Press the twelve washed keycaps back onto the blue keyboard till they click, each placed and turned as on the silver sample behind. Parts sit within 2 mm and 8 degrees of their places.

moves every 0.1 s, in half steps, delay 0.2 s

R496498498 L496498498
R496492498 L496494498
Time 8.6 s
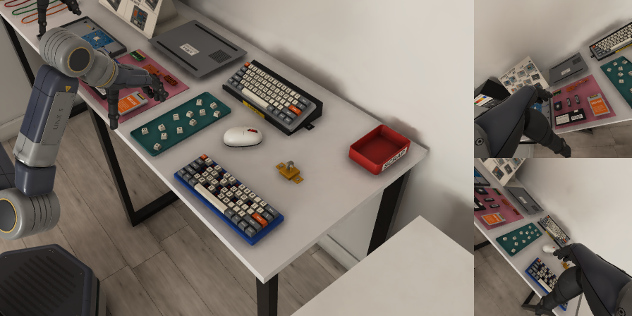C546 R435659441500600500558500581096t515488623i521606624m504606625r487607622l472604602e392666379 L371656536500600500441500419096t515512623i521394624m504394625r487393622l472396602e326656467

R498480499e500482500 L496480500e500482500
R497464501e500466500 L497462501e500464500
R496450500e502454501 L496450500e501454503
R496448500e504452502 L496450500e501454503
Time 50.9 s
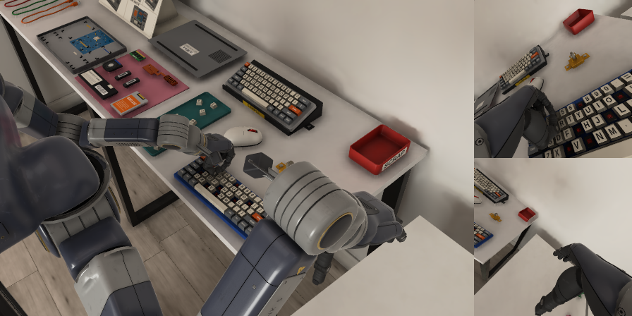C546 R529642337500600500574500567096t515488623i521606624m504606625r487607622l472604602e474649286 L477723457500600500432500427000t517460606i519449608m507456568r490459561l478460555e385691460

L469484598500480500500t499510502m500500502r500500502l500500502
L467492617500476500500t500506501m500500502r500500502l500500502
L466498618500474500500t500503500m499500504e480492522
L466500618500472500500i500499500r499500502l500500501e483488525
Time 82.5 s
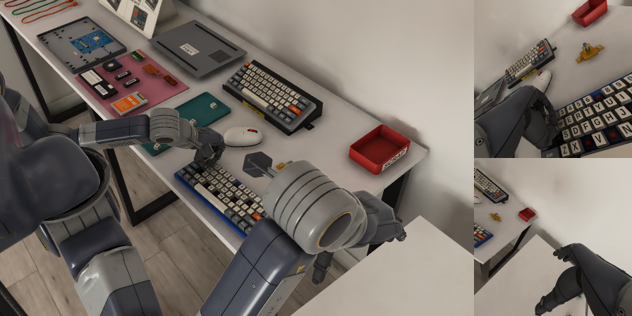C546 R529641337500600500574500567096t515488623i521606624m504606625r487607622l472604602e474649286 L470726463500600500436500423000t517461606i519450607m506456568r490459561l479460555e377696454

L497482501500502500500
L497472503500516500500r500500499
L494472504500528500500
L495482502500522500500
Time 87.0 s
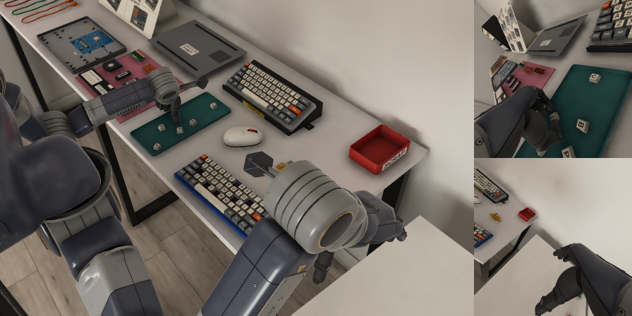C546 R529641337500600500574500567096t515488623i521606624m504606625r487607622l472604602e474649286 L441731518500600500520500402007t518469606i518437608m506456575r490459566l479461559e374693461

Li500505500
Lt500499500i500505500
Lt500501499i500501498m500500499
Lt501498498i501503497m500500497r500500498l500500498
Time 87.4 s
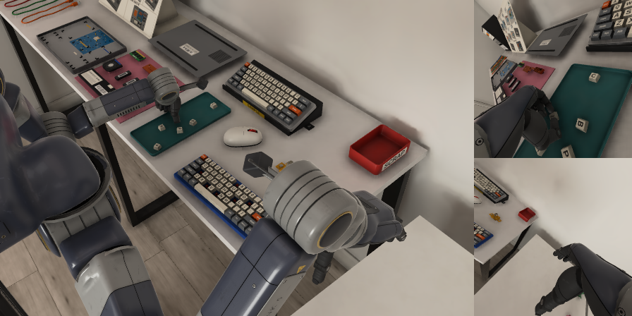C546 R528641337500600500574500567096t515488623i521606624m504606625r487607622l472604602e474649286 L441731518500600500519500402003t517468607i518442609m506456575r490459566l479461559e374693461

Lt501495497i501505496r500500497
Lm500500497l501500497
Lt500494497i501507497m500500497r500500497
Lm500500497r500500497l501499497
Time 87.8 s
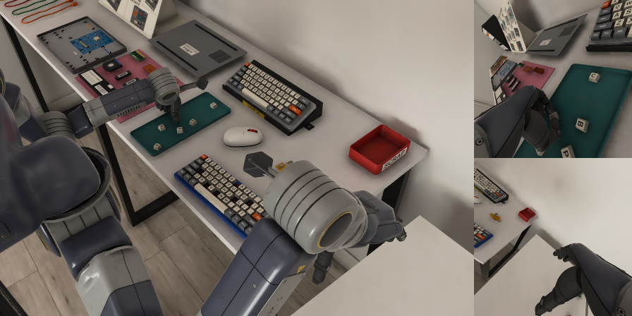C546 R528641337500600500574500567096t515488623i521606624m504606625r487607622l472604602e474649286 L441731518500600500519500402003t518467606i518442608m506456572r490459563l479461557e374693461

Lm500500497
Lm500500497r499500497l500500498
L497496501m500500497r499500497l500500498
L497486501
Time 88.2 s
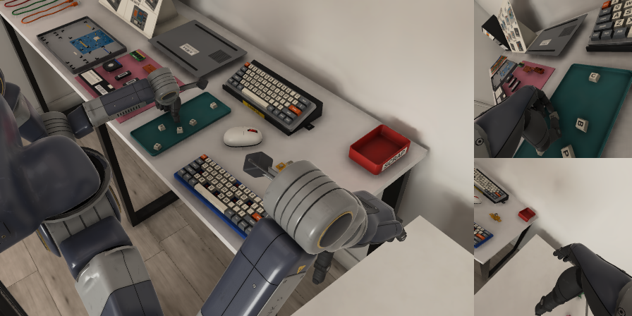C546 R529641337500600500574500567096t515488623i521606624m504606625r487607622l472604602e474649286 L441731518500600500519500402003t518467606i518441608m507456568r490459560l479460554e374693461

L498474499500502500500m500500497r500499497l500499498
L502468490500508500500
L509468480500520500500
L523468457500542500500m500499498r500499499l500499499
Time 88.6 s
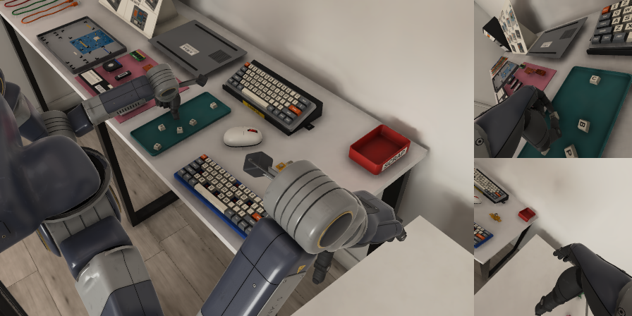C546 R529641337500600500574500567096t515488623i521606624m504606625r487607622l472604602e474649286 L441726518500600500517500401003t518467606i518441608m507456564r490459557l479460552e374693461

L538468438500564500500e477508488
L542472427500574500500e475508487
L543476425500574500500t499495497r500499499e479508489
L543482425500574500500e484506491
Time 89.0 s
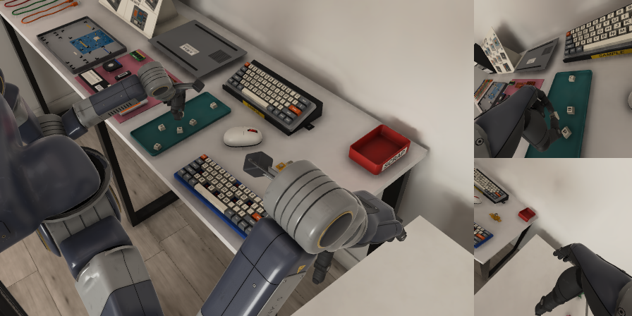C546 R528641337500600500574500567096t515488623i521606624m504606625r487607622l472604602e474649286 L449720506500600500475500403003t518467606i518441608m507455563r490458556l478459551e370694459

L542488427500574500500e488502497
L544494428498574499500e491498505
L544498428498574499500e495494511
L542498429501576498500e502490520
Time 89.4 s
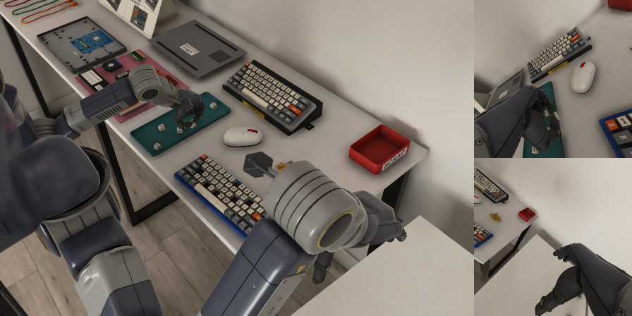C546 R529641337500600500574500567096t515488623i521606624m504606625r487607622l472604602e474649286 L459717489500600500427500431003t518467607i518441608m507455563r490457556l478459551e368695458

L542500427501576498500
L542500427498574499500
L542500427498574499500
L544498428498574499500
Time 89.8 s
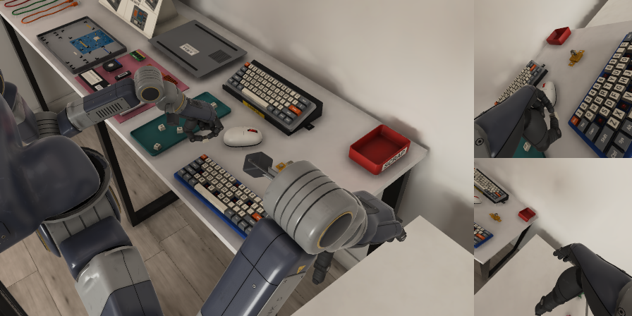C546 R528641337500600500574500567096t515488623i521606624m504606625r487607622l472604602e474649286 L469717473500600501402500481003t518467607i518441608m507455563r490457556l478459551e370692464

L544500428500574500500
L542504427500574500500
L542508429498574499500
L538512436498568499500
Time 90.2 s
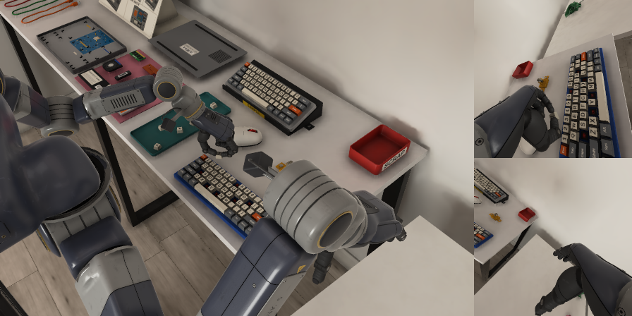C546 R529641337500600500574500567096t515488623i521606624m504606625r487607622l472604602e474649286 L479718457500600501407499536003t518467607i518441608m507455563r490457556l478459551e380685471

L533516444500556500500
L521518461501538498500
L511518479499522497500e528486497
L501512492498510499500e513492501
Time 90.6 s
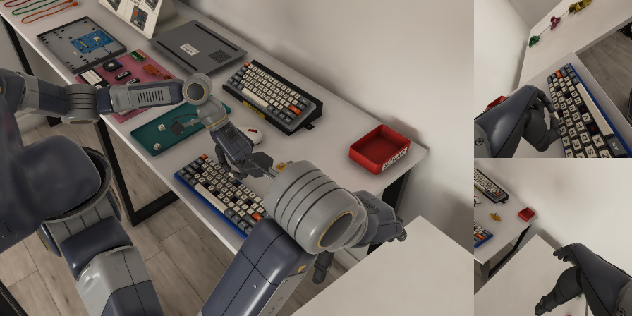C546 R529641337500600500574500567096t515488623i521606624m504606625r487607622l472604602e474649286 L486721445500600501430499571003t518467607i518441608m507455563r490457556l478459551e394679472

hold
L497498501
hold
hold
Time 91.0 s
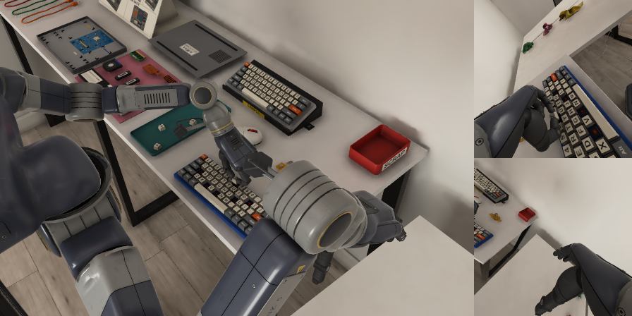C546 R528641337500600500574500567096t515488623i521606624m504606625r487607622l472604602e474649286 L487723444500600500433500574003t518467607i518441608m507455563r490457556l478459551e395678472

hold
L497510501t500496498i501506497
L497518501t500497498
L497516501i501505498m500500501r499500500
L497510501t500498499i501503499
